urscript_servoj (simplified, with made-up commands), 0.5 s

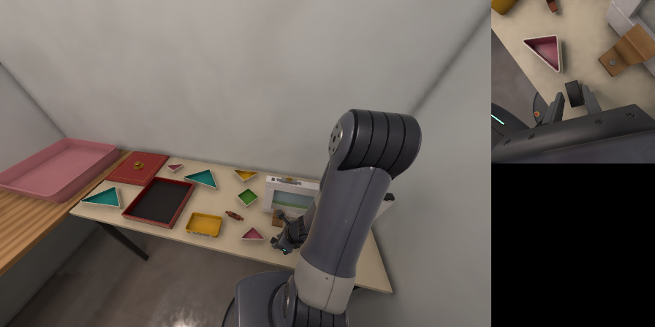R joints 18 33 138 84 20 -153, 291 3 43, 21 29 -94, 79 -61 -1, 37. Torso joints 511. Head -3 43. Camera 24 149 742, 73 -4 -68, -5 -100 0
servoj([0.3186, 0.5716, 2.4152, 1.4658, 0.3457, -2.6703])
rq_move(170)
set_torso([0.511])
set_head([-0.0509, 0.7519])

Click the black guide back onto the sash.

servoj([0.3223, 0.6287, 2.4147, 1.6271, 0.3441, -2.8465])
